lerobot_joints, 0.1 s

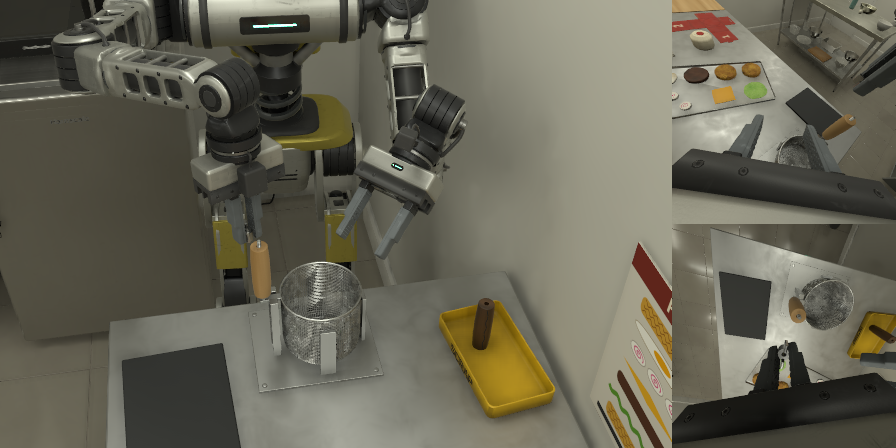R joints 104 13 -87 63 -85 95 -161, 555 -55 1138, 13 4 -99, -52 85 -3, 14. L joints 43 2 -2 104 36 -99 160, 562 104 1117, 59 -56 -58, -69 -73 0, 56. Torso joints 456. Camera 1418 -7 1891, -75 6 -65, 9 100 0
{"right_j1.pos": 104.2, "right_j2.pos": 12.9, "right_j3.pos": -87.1, "right_j4.pos": 62.6, "right_j5.pos": -84.6, "right_j6.pos": 95.0, "right_j7.pos": -161.1, "right_grip.pos": 13, "left_j1.pos": 43.2, "left_j2.pos": 1.5, "left_j3.pos": -1.6, "left_j4.pos": 104.3, "left_j5.pos": 36.0, "left_j6.pos": -99.0, "left_j7.pos": 159.7, "left_grip.pos": 51, "t1.pos": 456.5}

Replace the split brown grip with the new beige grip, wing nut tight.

{"right_j1.pos": 104.0, "right_j2.pos": 11.7, "right_j3.pos": -86.6, "right_j4.pos": 62.6, "right_j5.pos": -82.5, "right_j6.pos": 98.4, "right_j7.pos": -167.6, "right_grip.pos": 0, "left_j1.pos": 43.2, "left_j2.pos": 1.5, "left_j3.pos": -1.6, "left_j4.pos": 104.3, "left_j5.pos": 36.0, "left_j6.pos": -99.0, "left_j7.pos": 159.7, "left_grip.pos": 51, "t1.pos": 456.5}
